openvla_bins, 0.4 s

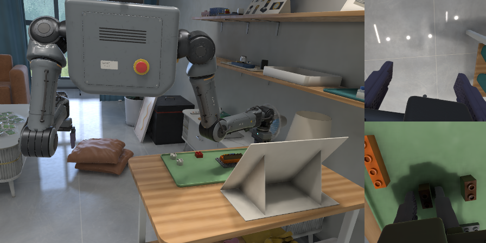R 390 161 1422, -8 95 31, 34 32 -88, 30. L -544 104 1240, -8 95 31, 99 4 12, 94. Base. Camera 591, 8 -95 -31

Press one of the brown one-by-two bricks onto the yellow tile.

128 128 128 128 127 128 0 128 128 128 128 128 128 255 128 128 128
